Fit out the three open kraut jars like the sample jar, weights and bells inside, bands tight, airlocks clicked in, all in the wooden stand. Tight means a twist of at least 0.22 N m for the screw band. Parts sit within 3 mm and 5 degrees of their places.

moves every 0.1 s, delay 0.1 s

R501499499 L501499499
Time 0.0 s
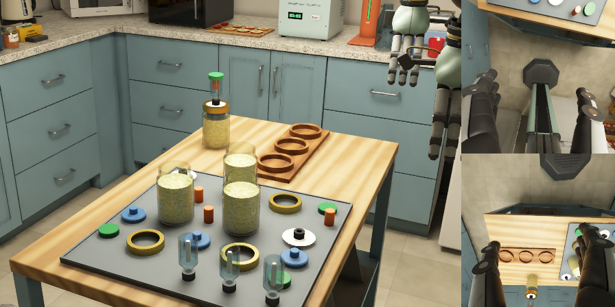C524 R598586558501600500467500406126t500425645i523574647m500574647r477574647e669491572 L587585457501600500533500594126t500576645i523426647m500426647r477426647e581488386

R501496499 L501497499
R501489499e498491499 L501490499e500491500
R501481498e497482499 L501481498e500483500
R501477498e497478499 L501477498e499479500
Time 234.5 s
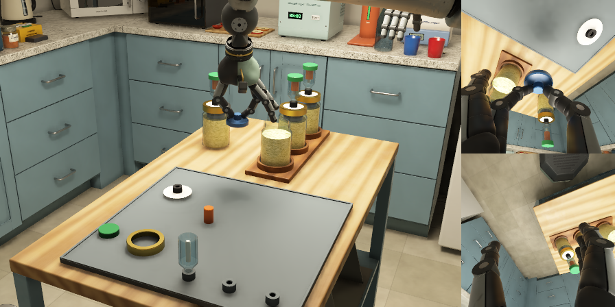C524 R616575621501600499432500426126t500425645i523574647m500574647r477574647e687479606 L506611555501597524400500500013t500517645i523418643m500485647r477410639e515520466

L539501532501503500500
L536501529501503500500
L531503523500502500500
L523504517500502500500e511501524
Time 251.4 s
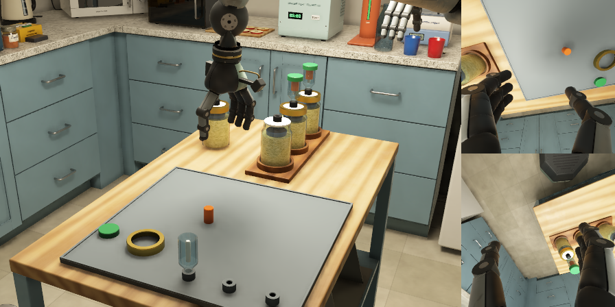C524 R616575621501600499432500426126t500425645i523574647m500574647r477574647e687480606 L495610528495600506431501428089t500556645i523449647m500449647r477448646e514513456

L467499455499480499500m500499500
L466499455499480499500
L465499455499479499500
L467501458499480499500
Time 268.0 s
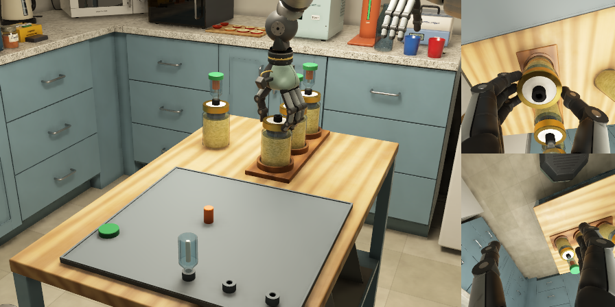C524 R616575621500600499432500426126t500425645i523574647m500574647r477574647e687479606 L530623574502600499432502573068t500545645i523466647m500459647r477467646e538516507

L499504498500555501500e503506504
L499505498500554501500e502506503
L499505498500555500500e501506502
L498505498500555500500e501505502
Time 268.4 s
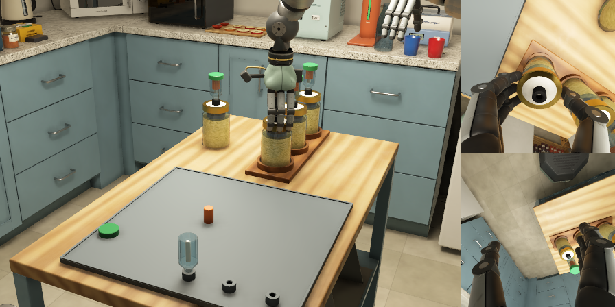C524 R617575621500600499432500426126t500425645i523574647m500574647r477574647e686480606 L529624573500600498508502600068t500545645i523466647m500460646r477467646e538517507

L498505499500555500500e501505502
L499505499501549500500e500506501
L499505499501537500500e500506501
L500505499500522500500e503502503
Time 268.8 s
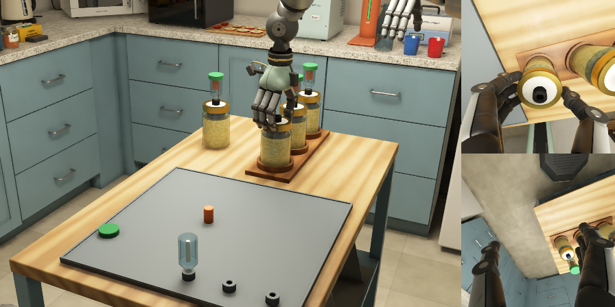C524 R616575621500600499432500426126t500425645i523574647m500574647r477574647e686479606 L528624574499600499574501567068t500546645i523466647m500460646r477467646e538517507

L501504499500510500500e503502503
hold
L501504498500502499500
hold
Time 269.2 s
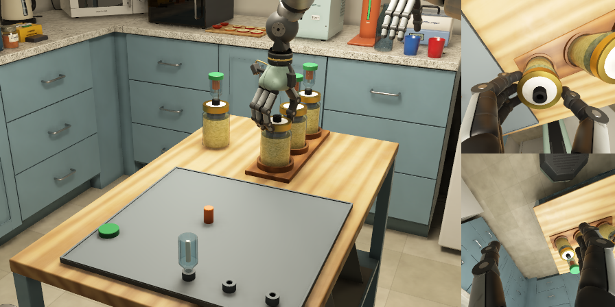C524 R616575621500600499432500426126t500425645i523574647m500574647r477574647e686480606 L528624574499600499582501557068t500546645i523466647m500460646r477467646e538516507

L501504498500501500500
L501503498
L501499498
L501497498
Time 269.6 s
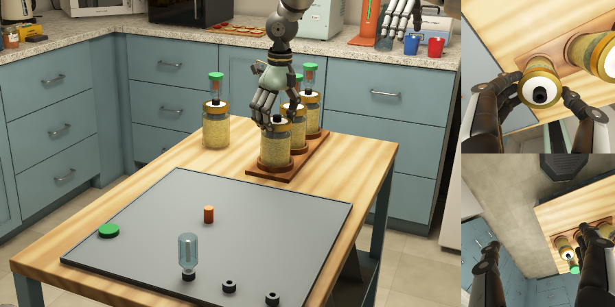C524 R616575621500600499432500426126t500425645i523574647m500574647r477574647e686480606 L528624574499600499583501556068t500546645i523466647m500460646r477467646e538516507

L501497498
Lt500484499i500509499m500508500r500508499
L501499498t500497500i500502500m500501500r500502500
L501500498t500501500i500499500m500499500r500499500
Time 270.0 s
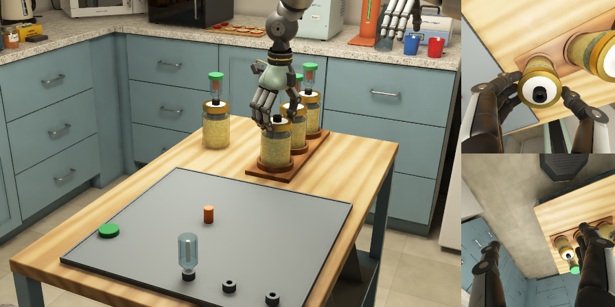C524 R616575621501600499432500426126t500425645i523574647m500574647r477574647e687480606 L529624574499600499583501556068t500546645i523466647m500460647r477467646e538516507

hold
Lt500501500i500499500
Lm500499500r500499500
Lt500504500i500496500m500496500r500496500
Lt500508500i500488500m500492500r500488500
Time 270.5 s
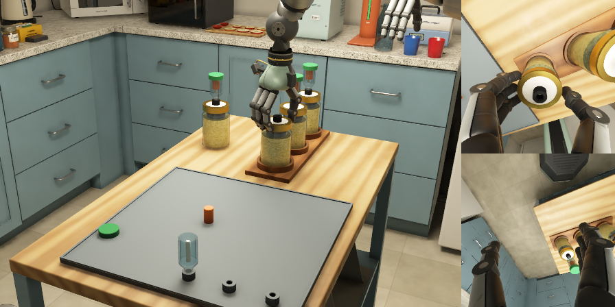C524 R616575621500600499432500426126t500425645i523574647m500574647r477574647e687480606 L529624574499600499583501556073t500548645i523464647m500458647r477465646e538516507

Lt500509500i500484499m500491500r500484500
Lt500505500i500489499m500494500r500488500
Lt500501500m500498500
Lt500498500
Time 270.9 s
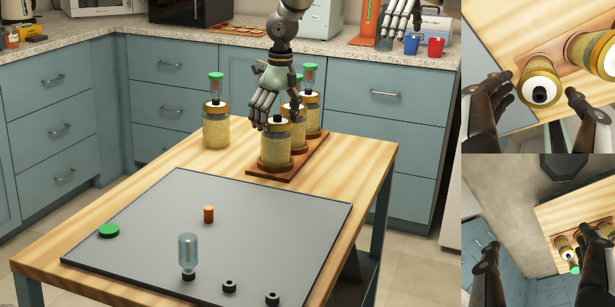C524 R616575621500600499432500426126t500425645i523574647m500574647r477574647e687480606 L529624574499600499583501556089t500556645i523450646m500449647r477450647e538516507

L500496499t500497500
L500490499
L500483498t500494500i500504500m500503500r500503500
L500476496t500491500i500508500m500506500r500507500
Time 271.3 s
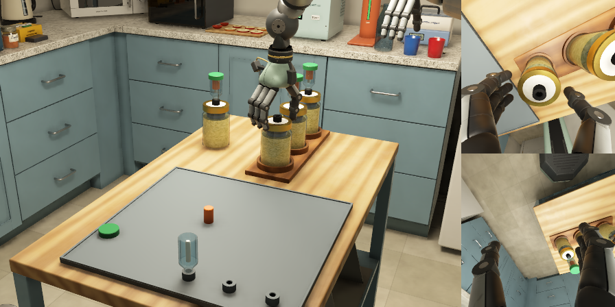C524 R616575621501600499432500426126t500425645i523574647m500574647r477574647e687480606 L529621574499600499583501556086t500553645i523449646m500449647r477449647e538515507

L498474491500499500500t500489500i500510500m500509500r500510500
L493477483500498500500t500491500i500511500m500511500r500511500
L487484471500497500500t500493500i500511500m500512500r500511500
L480490460500497499500t500495500i500506500m500511500r500510500
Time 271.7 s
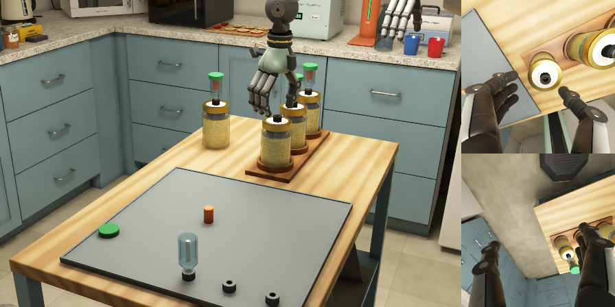C524 R616575621500600499432500426126t500425645i523574647m500574647r477574647e687480606 L527611569499600499582501558065t500543645i523461646m500460647r477460647e536508502

L478495453500496499500t500494500i500505500m500505500r500505500
L478498450500496500500i500504500m500504500r500504500
L478499450500496500500t500495500
L479500450500496500500t500495500
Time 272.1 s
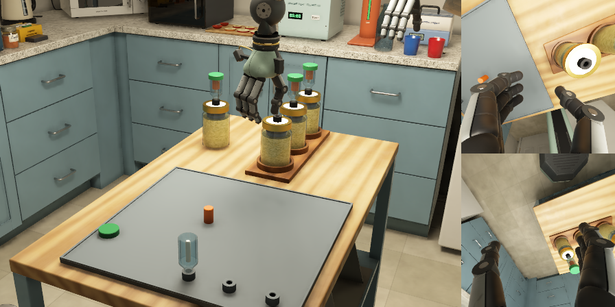C524 R616575621501600499432500426126t500425645i523574647m500574647r477574647e687480606 L517610550499600500578501562052t500537645i523467646m500467647r477467647e525503484

L479500448500496500500t500497500m500502500r500502500e482506455
L480499450500496500500t500492498i500504499m500505499r500505499e485508455
L479500449499496499500t500498500i500501500m500501500r500501500
L479499449499496499500m500499500r500499500
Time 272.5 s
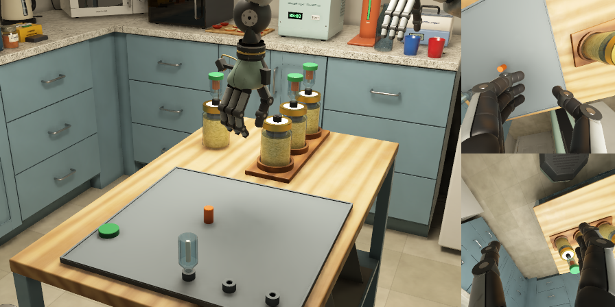C524 R616575621500600499432500426126t500425645i523574647m500574647r477574647e687480606 L508610528499600500574500567043t500532644i523470646m500471646r477471646e518504464

L481500449500496500500
L482500448500496500500e496512452
L482501448500496500500
L482503449500496500500
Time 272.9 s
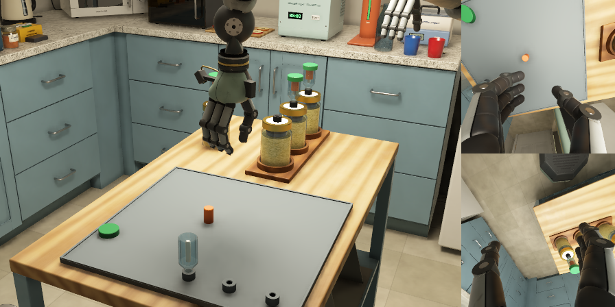C524 R616575621500600499432500426126t500425645i523574647m500574647r477574647e687480606 L499610506500600500570500571045t500532645i523469646m500469647r477469646e515507442

L483504450499496500500
L483505448499496500500
L484506449500496500500
L485509450500496500500
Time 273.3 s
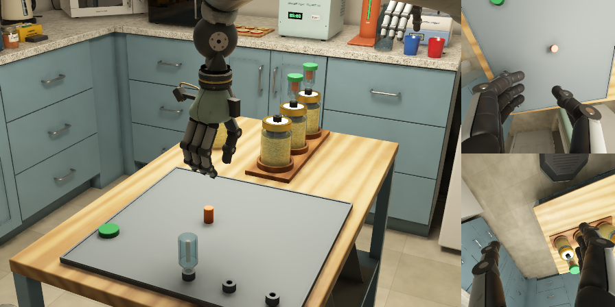C524 R616575621501600499432500426126t500425645i523574647m500574647r477574647e686480606 L491612484500600500566500575045t500533645i523469646m500469647r477469646e517511423

L485512450500496500500
L486514451500496500500
L488518455499496500500
L491520466499497501500
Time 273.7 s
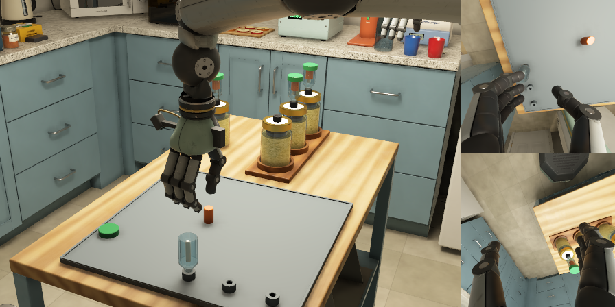C524 R616575621501600499432500426126t500425645i523574647m500574647r477574647e686480606 L484618463501600500561500579046t500533645i523469646m500469647r477469646e522518408

L494520477500498501500e504515490
L498518489
L500513496500499500500
L501504500
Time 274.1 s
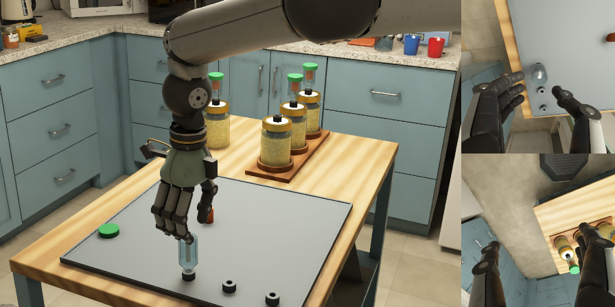C524 R616575621501600500432500426126t500425645i523574647m500574647r477574647e686480606 L482627454500600500559500581046t500533645i523469646m500469647r477469646e525524403

hold
hold
hold
hold
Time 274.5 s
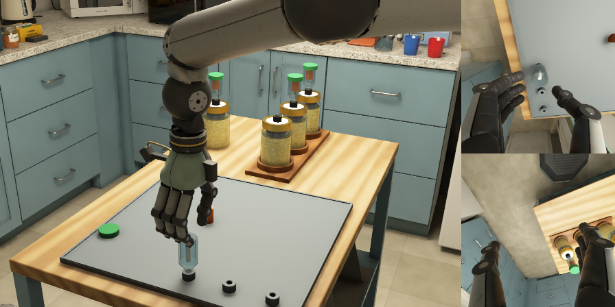C524 R616575621501600500432500426126t500425645i523574647m500574647r477574647e686480606 L482627454500600500558500581046t500533645i523469646m500469647r477469646e524524403

hold
L502499501
hold
L502499501
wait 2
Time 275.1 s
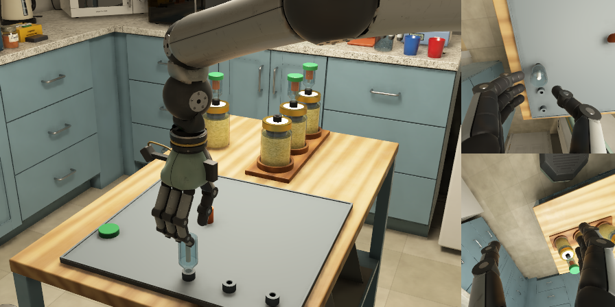C524 R616575621501600500432500426126t500425645i523574647m500574647r477574647e686480606 L482627454500600500558500581046t500533645i523469646m500469647r477469646e524524403

L501502500
L501506500499501501500
L501511500
L501514500500500500500t500498500i500501500m500502500r500501500e496507506
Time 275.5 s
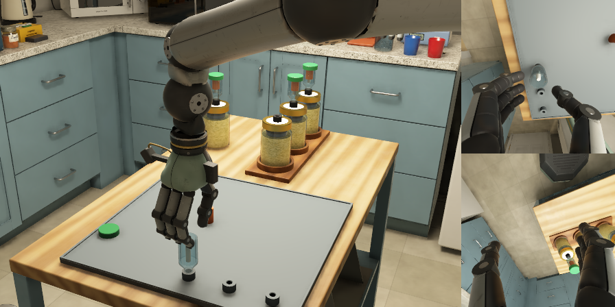C524 R616575621501600500432500426126t500425645i523574647m500574647r477574647e686480606 L482629455500600499559501581046t500533645i523469646m500469647r477469646e524524404

L501514500t500495500i500504500m500505500r500505500e497508505
L501512499
L501507500t500495500i500504500m500505500r500505500
L502503499t500495500i500504500m500505500r500504500
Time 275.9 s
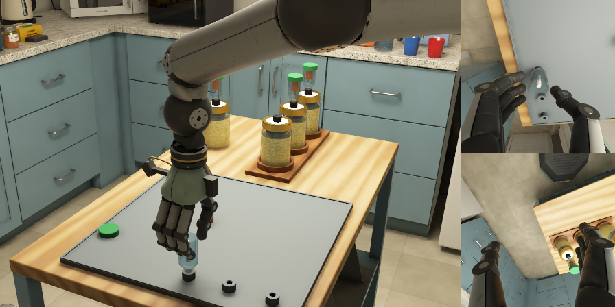C524 R616575621501600500432500426126t500425645i523574647m500574647r477574647e686480606 L482635455500600499559501581039t500529645i523472646m500473647r477473646e523527405

Lt500495500i500504500m500505500r500504500
Lt500495500i500504500m500505500r500504500
L501499500t500495500i500504500m500505500r500504500
Lt500501500i500504500m500500499r500504500
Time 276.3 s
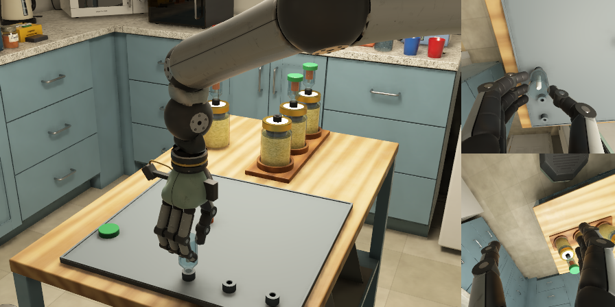C524 R616575621501600500432500426126t500425645i523574647m500574647r477574647e686480606 L482636454500600499559501581029t500525645i523476646m500477647r477477646e523527405

Lt500501500i500504501r500504501
Li500504501r500504501
Li500505500r500505500
Li500506500m500499501r500506500
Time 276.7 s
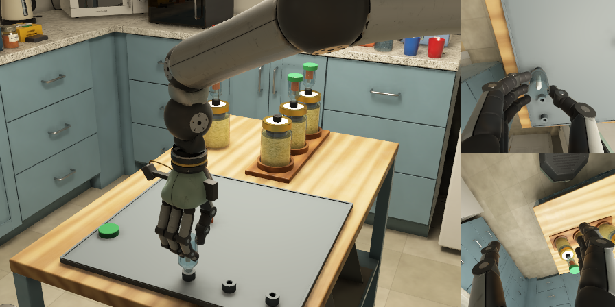C524 R616575621501600500432500426126t500425645i523574647m500574647r477574647e686480606 L482636455500600499559501581030t500525645i523481647m500477646r477482647e523527405

Li500501500r500506500
L501500500r500506500
Li500500499r500506499
Lr500506499
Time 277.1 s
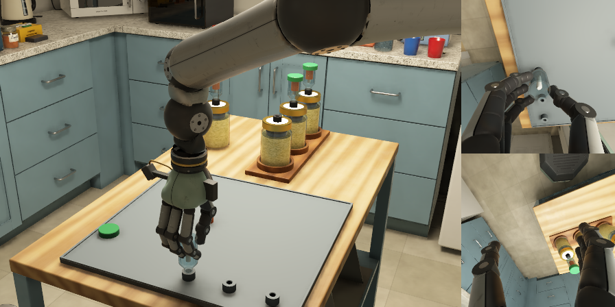C524 R616575621501600500432500426126t500425645i523574647m500574647r477574647e686480606 L482636455500600499559501581032t500526645i523482647m500476647r477488647e523527405

Lt500499500i500502500m500501500r500503500
Lt500490497i500506498m500505498r500503498
L502498500t500485495i500508497m500508498r500505497
L502492500t500489496m500505498r500503498
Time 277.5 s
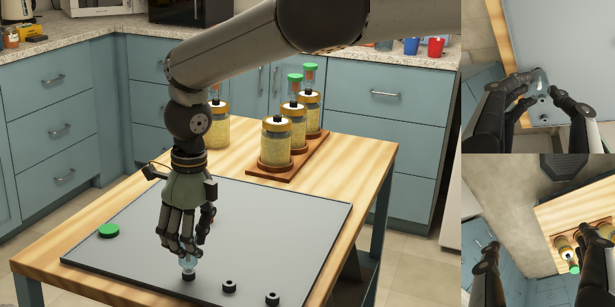C524 R616575621501600500432500426126t500425645i523574647m500574647r477574647e686480606 L482636455500600499559501581029t500524645i523483647m500477647r477494646e523527405

L501485500t500489496i500509497m500507498r500502499
L502475501500501500500t500487496i500511497m500508498r500502499
L503466505500503500500t500486495i500511496m500509497r500503499
L506461514500505500500i500512496
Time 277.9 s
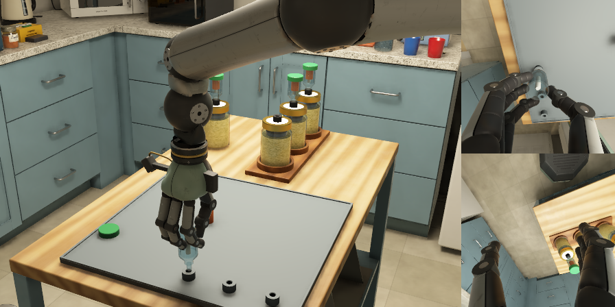C524 R616575621501600500432500426126t500425645i523574647m500574647r477574647e686480606 L482630455500600499559501581026t500522644i523482647m500477646r477497644e524526404

L510460524499507500500t500484494i500513495m500511497r500503499
L513462533499508500500t500482493i500515495m500512497r500503499
L515466539500508500500t500480492i500516494m500513496r500504498
L516472543500508500500t500483494i500515495m500512497r500501500e489478528
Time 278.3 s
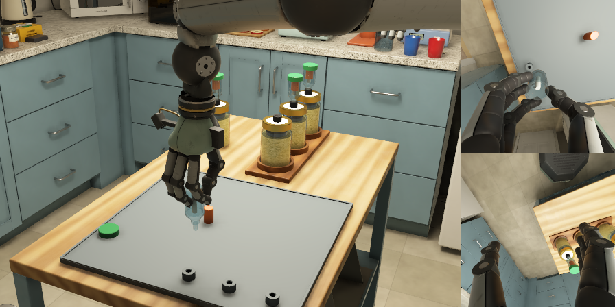C524 R616574621501600500432500426126t500425645i523574647m500574647r477574647e686480606 L485614464499600499567501574026t500521644i523482647m500477646r477500643e523521406

L518476545500508499500t500486495i500514496m500511497r500499501e488475536
L519478546500508499500t500488495i500513495m500510497r500497501e490474538
L519481546500508500500i500513495e492475540
L519483548500508500500r500499500e493479542
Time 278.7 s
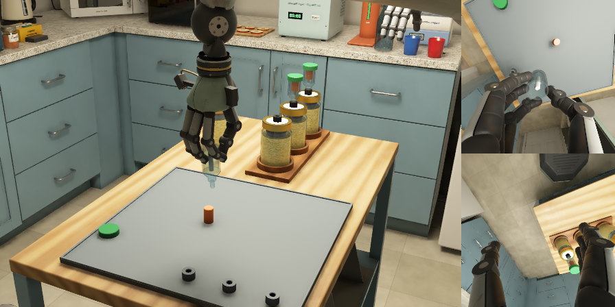C524 R616575621501600500432500426126t500425645i523574647m500574647r477574647e686480606 L492603484500600499575500566026t500521644i523482647m500477646r477501643e519512419

L520487547500507500500e494485542
L521489549501508500500
L520490548501508499500e500484546
L521492549500508499500e503482550
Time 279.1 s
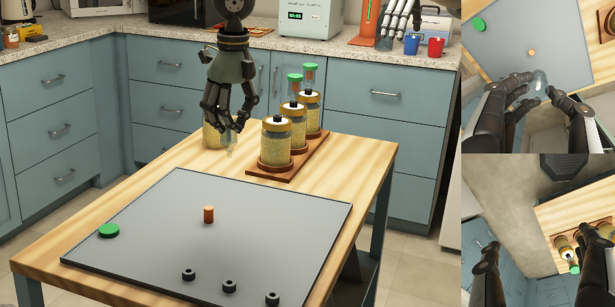C524 R616575621501600500432500426126t500425645i523574647m500574647r477574647e686479606 L500598505500600499582501557026t500521644i523483647m500478646r477500643e516504436

L521492549500508500500e505487550
L522494550501508500500e506493549
L521496549501508500500
L521498547501507500500
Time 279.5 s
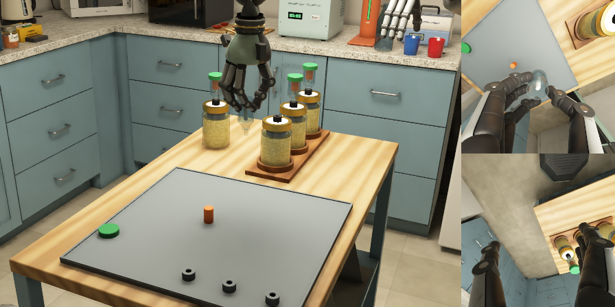C524 R616575621501600500432500426126t500425645i523574647m500574647r477574647e686480606 L509595526500600499589500546026t500521644i523483647m500478646r477500643e518498457

L522499548501508500500
L521500547500508500500
L521500547500508500500
L522501546501507501500
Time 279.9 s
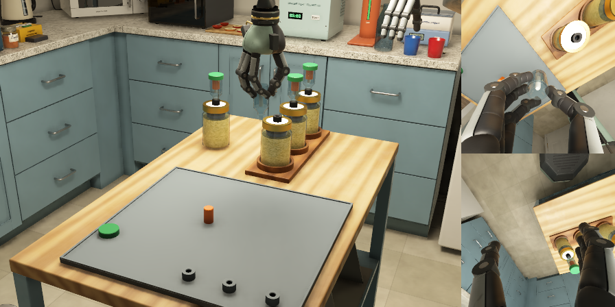C524 R616575621501600500432500426126t500425645i523574647m500574647r477574647e687480606 L517595545501600499593500537026t500521644i523483647m500478646r477500643e524498478

L521501544501507501500
L518502538501507500500
L514504529501505500500
L509506518501503500500
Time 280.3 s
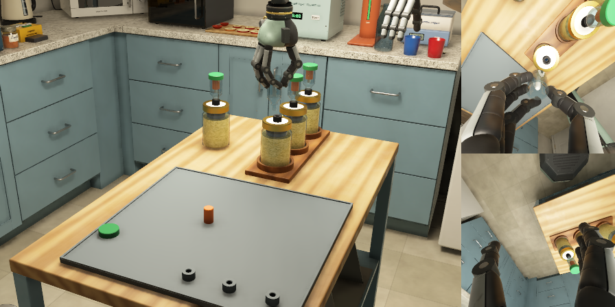C524 R616575621501600499432500426126t500425645i523574647m500574647r477574647e687480606 L527596567500600499597500525026t500521644i523483647m500478646r477500643e533500496

L505507508
L501505501
hold
hold
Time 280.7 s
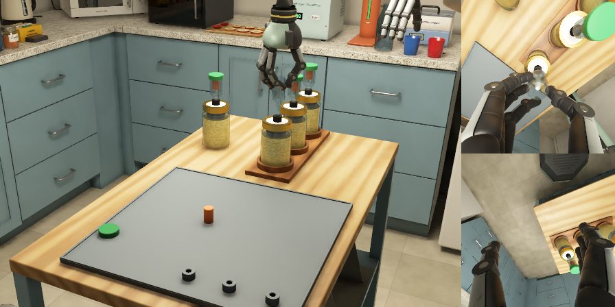C524 R616575621500600499432500426126t500425645i523574647m500574647r477574647e687479606 L529599573500600500597500522026t500521644i523483647m500478646r477500643e537503501

hold
hold
hold
L500499497
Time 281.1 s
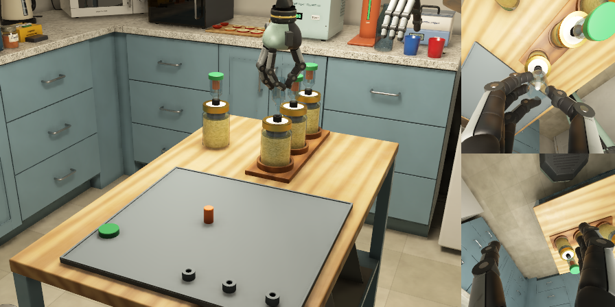C524 R616575621500600499432500426126t500425645i523574647m500574647r477574647e687480606 L529599573500600500597500522026t500521644i523483647m500478646r477500643e536503501

L499499496
hold
hold
hold
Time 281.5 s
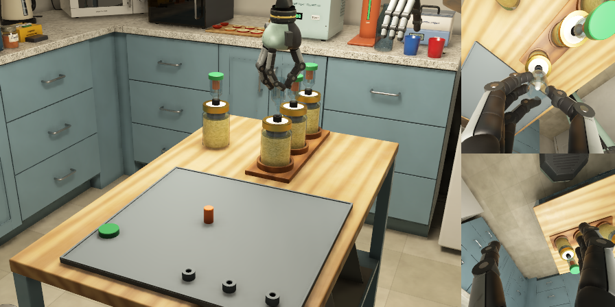C524 R616575621500600499432500426126t500425645i523574647m500574647r477574647e687480606 L529599572500600500597500522026t500521644i523483647m500478646r477500643e536503501

L501500498501501502500
L502500497502501503500
L502501497502500503500
L502503498502500502500
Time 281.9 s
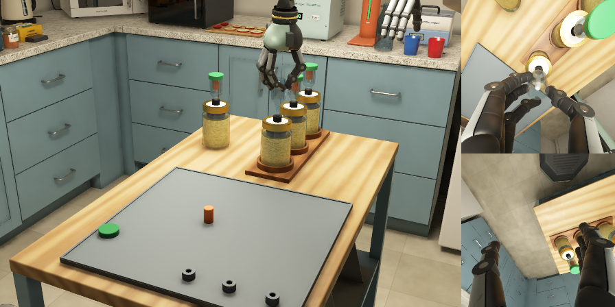C524 R616575621501600499432500426126t500425645i523574647m500574647r477574647e687480606 L529599572498600501598502522026t500521644i523483647m500478646r477500643e535502500

L501506498
L500508498
L500509498
L500509498t500488496m500510497
